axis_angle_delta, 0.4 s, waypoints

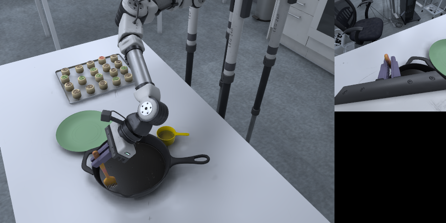R 842 435 923, 77 -15 -62, -18 -98 1, 6. Base. Camera 923 977 1590, -37 -63 -68, -87 50 0

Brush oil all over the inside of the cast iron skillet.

position: -5.5 5.6 0.0; rotation: 0.91 -0.41 0.02 1.4; gripper: 0.0
base: 0.0 0.0 0.0
